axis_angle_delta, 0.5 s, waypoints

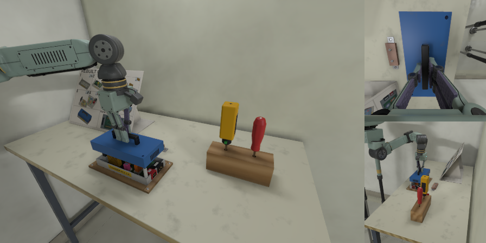R 588 39 928, 0 0 -100, -100 -1 0, 13. Base. Camera 274 -333 1182, 80 42 -43, 46 -89 -3

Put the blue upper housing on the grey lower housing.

position: 0.0 0.0 -2.9; rotation: -0.08 0.65 -0.76 0.6; gripper: 0.0
base: 0.0 0.0 0.0
